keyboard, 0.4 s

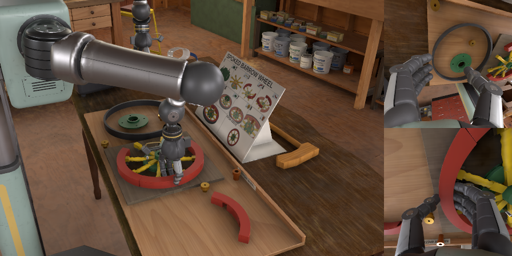R -62 773 1049, 0 100 0, -39 0 92, 22, tips 0 -24 145, 23 20 146, 0 16 146, -23 20 146. L -205 630 1629, 2 97 -24, 44 -23 -87, 64, tips 0 42 145, 23 -39 147, 0 -39 147, -23 -39 147. Base. Camera 1587, 0 49 87, 100 0 0

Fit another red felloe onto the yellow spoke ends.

R> a1 r3 s1 thumb 0 -27 11 index 0 14 4 middle 0 15 5 ring 0 14 4
